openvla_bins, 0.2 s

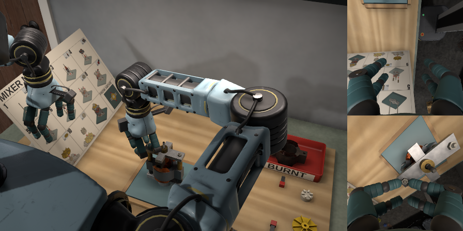R -82 92 891, 2 77 64, 46 56 -69, 10, tips 19 -13 109, 19 13 109, -19 12 108, -19 -12 108. L -306 23 867, 2 77 64, -39 59 -70, 74, tips 18 45 131, 19 -45 131, -19 -45 131, -19 45 131. Base. Camera 780, -1 -77 -64

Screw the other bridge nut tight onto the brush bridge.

129 128 127 128 122 123 23 128 128 128 128 128 128 128 128 128 128 128 128 128 128 128 128 128 128 170 128 128 128 128 128 128 128 128 128 128 128 128 128 128 128
